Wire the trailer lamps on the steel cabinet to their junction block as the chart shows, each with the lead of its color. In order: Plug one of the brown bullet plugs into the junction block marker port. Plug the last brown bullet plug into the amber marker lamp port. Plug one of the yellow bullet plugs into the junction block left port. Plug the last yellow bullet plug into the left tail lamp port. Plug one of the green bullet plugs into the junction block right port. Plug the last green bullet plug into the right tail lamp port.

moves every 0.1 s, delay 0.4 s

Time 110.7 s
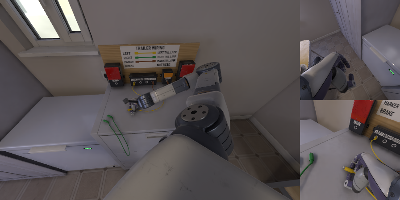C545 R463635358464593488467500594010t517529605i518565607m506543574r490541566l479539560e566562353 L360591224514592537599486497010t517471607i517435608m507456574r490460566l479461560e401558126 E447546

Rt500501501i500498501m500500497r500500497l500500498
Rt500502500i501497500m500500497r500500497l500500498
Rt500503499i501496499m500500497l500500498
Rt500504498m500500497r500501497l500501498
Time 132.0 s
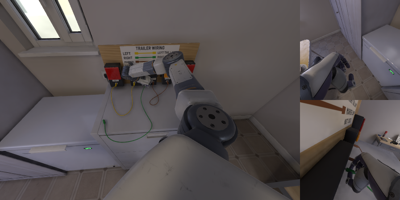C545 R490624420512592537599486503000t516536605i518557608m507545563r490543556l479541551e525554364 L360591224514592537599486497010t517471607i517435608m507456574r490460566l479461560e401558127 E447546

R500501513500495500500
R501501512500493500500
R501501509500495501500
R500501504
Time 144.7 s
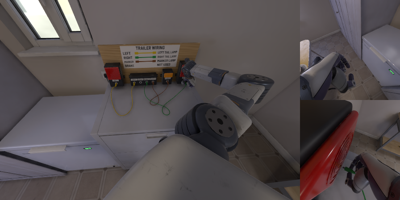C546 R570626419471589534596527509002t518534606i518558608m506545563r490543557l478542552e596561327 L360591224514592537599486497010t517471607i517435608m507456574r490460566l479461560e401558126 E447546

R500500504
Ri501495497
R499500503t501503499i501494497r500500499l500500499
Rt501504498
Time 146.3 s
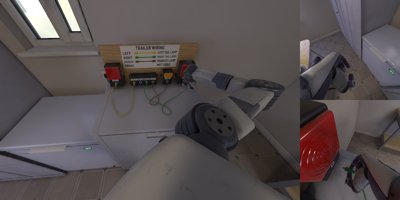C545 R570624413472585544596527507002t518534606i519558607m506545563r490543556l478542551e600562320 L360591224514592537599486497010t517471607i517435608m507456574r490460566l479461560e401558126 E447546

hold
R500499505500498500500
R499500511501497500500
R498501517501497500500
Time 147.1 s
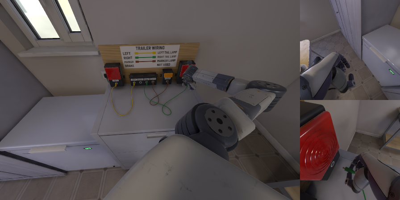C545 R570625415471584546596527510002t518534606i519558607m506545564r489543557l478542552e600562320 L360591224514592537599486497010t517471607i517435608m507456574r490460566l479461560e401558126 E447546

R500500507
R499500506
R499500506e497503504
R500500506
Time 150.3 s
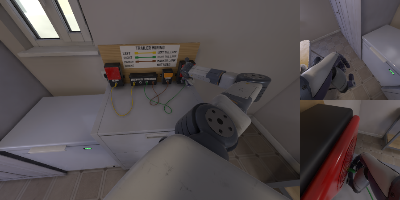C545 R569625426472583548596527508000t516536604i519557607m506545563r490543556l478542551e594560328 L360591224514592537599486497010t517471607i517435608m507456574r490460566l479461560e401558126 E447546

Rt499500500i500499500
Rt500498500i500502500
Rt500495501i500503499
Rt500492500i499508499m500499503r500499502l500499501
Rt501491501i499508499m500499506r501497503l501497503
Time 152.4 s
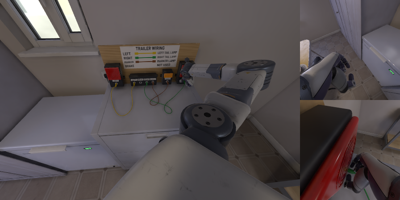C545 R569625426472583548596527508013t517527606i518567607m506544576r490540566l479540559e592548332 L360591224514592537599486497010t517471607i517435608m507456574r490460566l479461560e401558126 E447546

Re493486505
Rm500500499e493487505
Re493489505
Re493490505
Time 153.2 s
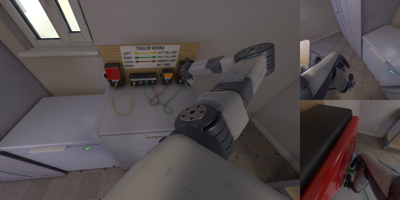C545 R569625426472583548596527508013t517527606i518567607m506544575r490540566l479540559e588537336 L360591224514592537599486497010t517471607i517435608m507456574r490460566l479461560e401558126 E447546

Re489487506
R499500500e489487505
R495494502500498500500e492490503
R489486505501496499500m499499501
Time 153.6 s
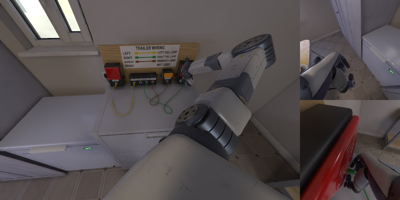C545 R569625426472583548596527509013t517527606i518567607m507544574r490540566l479540559e584532338 L360591224514592537599486497010t517471607i517435608m507456574r490460566l479461560e401558126 E447546

R480477508502493498500m499500501
R472469509502490497500
R461464509503487497500i501493498
R454461512504486496500t501502499i501497499m500500499
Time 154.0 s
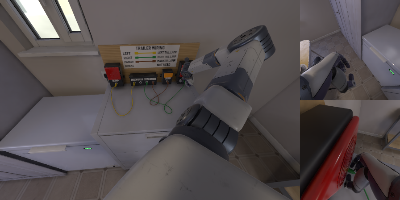C545 R568623426471583547596527510013t517527606i518567607m507544574r490540566l479540559e580526340 L360591224514592537599486497010t517471607i517435608m507456574r490460566l479461560e401558126 E447546

R446456516505483495500t502506497i502492497m500500497r500500498l500500498
R439453521505479494500t501511496i503484494r500500497
R496505506499501500500t501515494i505473489m501500497r500500497l500500497 B500500500
Rt502514494i508462484m501500497r500500497
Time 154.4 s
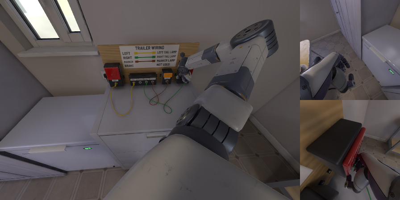C545 R558615427469584545595524520015t516527607i517571608m506544575r490540566l479540559e579524339 L360590224514592537599486497010t517471607i517435608m507456574r490460566l479461560e400558127 E447546

R509508508500501497500t501508497i505475488m500500497r500500497l501501498
Rt501503500i501496501m500500497r500500497l501501498
Rm500500497r500500497l501501498
R499501506i501495500m500500497r500501497l500500498
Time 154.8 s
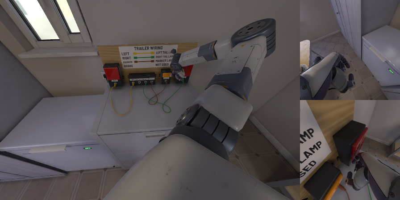C545 R549611425467583545594526521000t518540601i518563605m506544571r490540563l479540557e578523340 L360590224514592537599487497010t517471607i517435608m507456574r490460566l479461560e399558127 E447546

R499501506t501502497i501494498m500500497l500500498
R498501505t499487504i498508505m500500503r500500502l500499502
Rt498485505i497515506m500500509r500499508l500499507
R499501504i497517507
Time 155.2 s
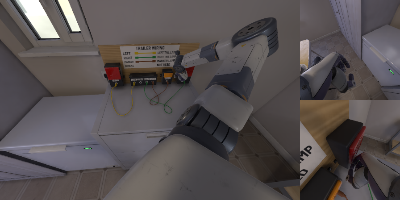C545 R551612425469584544595523522000t519543602i520556602m506544568r490540560l479541554e579523340 L360591224514592537599486497010t517471607i517435608m507456574r490460566l479461560e401558127 E447546

Ri497515505r500501504l500499504
Ri498511503r500500501
R503502502t500499500
R504502496
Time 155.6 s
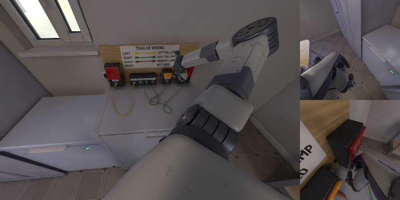C545 R551612424469584544595523523002t518534605i519559605m507543570r490540561l479540556e580523339 L360591224514592537599486497010t517471607i517435608m507456574r490460566l479461560e401558127 E447546

R504501486i499504501
R504500472i500498500
R504497460500497500500i501493498
R505494451499493499500i501493498
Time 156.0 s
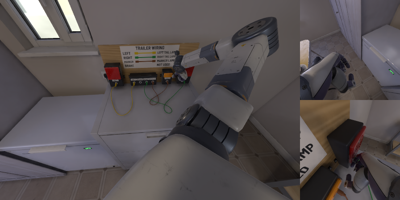C545 R551612424469584544594522524015t517528607i516572609m506544575r490540566l479539560e580522338 L360591224514592537599486497010t517471607i517435608m507456574r490460566l479461560e401558127 E447546

R505494446498489498500
R506495445497487497500i500498499
R506495446497486497500
R506494447497485497500i500499500
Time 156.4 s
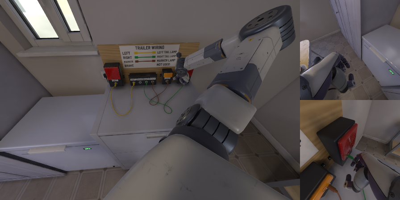C546 R552611411468584543594522527014t517527607i517570609m506544575r490540566l479539560e581512331 L360591224514592537599486497010t517471607i517435608m507456574r490460566l479461560e401558126 E447546

R505494450497485497500
R504495458497485496500
R502496469498487497500
R502498482498490497500
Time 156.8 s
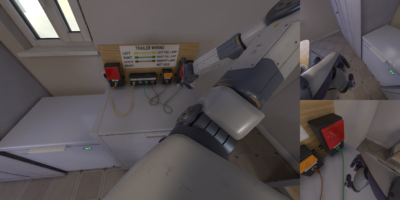C545 R554609388464587534588520543013t517528607i517567608m506544575r490540566l479539560e583500317 L360591224514592537599486497010t517471607i517435608m507456574r490460566l479461560e401558126 E447546

R501500492499494498500
R501500497499497499500
hold
hold
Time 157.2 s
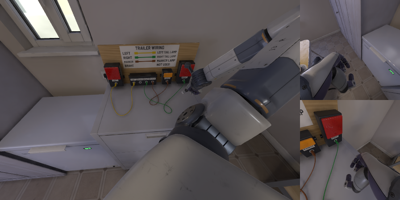C545 R556607373463590524579517558013t517528607i517567608m506544575r490540566l479539560e584495307 L360591224514592537599486497010t517471607i517435608m507456574r490460566l479461560e401558126 E447546

hold
hold
hold
hold
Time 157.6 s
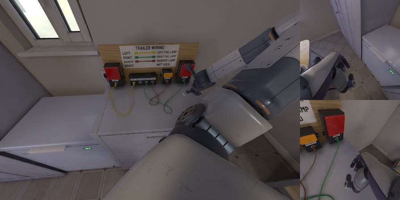C546 R556607371463590522577517561013t517528607i517567608m506544575r490540566l479539560e584494305 L360591224514592537599486497010t517471607i517435608m507456574r490460566l479461560e401558126 E447546

hold
hold
hold
hold
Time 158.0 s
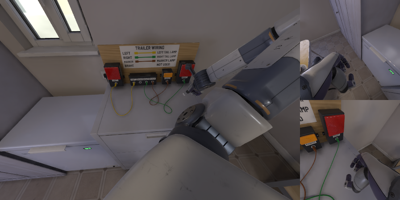C545 R556607371463590522577517561013t517528607i517567608m506544575r490540566l479539560e584494306 L360591224514592537599486497010t517471607i517435608m507456574r490460566l479461560e401558126 E447546

hold
hold
hold
hold
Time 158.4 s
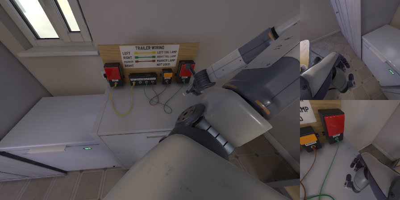C545 R556607371463590522577517561013t517528607i517567608m506544575r490540566l479539560e584494306 L360591224514592537599486497010t517471607i517435608m507456574r490460566l479461560e401558126 E447546

hold
hold
hold
hold
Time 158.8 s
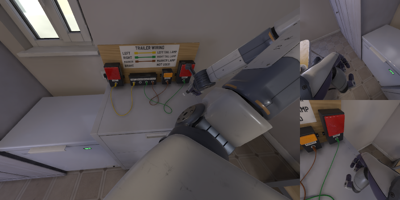C545 R556607371463590522577517561013t517528607i517567608m506544575r490540566l479539560e584494306 L360591224514592537599486497010t517471607i517435608m507456574r490460566l479461560e401558126 E447546

done
